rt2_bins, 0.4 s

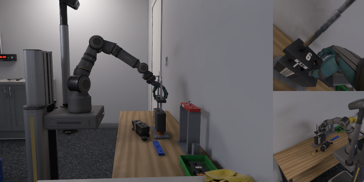R 536 109 229, 1 0 -100, 100 -8 1, 43, tips 13 12 104, 20 67 105, 5 70 106. Base. Camera 351 -1188 438, 3 99 -13, 100 -3 0

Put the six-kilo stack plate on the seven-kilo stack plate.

0 128 128 90 128 128 128 165 128 124 131 128 130 129 128 130 129 128 128 128
